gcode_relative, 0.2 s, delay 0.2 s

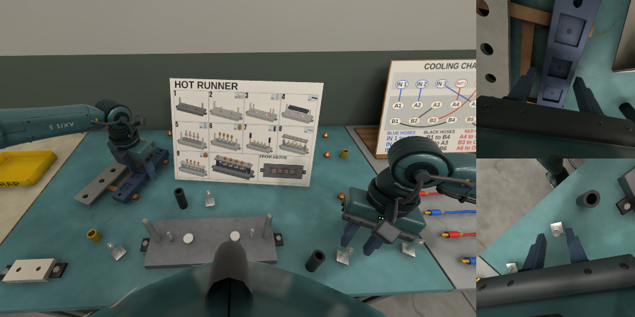R 266 -251 89, -19 8 -98, 42 91 0, 33. L 529 282 30, 0 0 -100, -38 -93 0, 62. Base. Camera 110 -2 504, 70 -2 -71, -3 -100 0

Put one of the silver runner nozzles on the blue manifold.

T2 G91 G1 X-0.6 Y0.0 Z-0.1 A0.0 B0.0 C0.0 S22.0
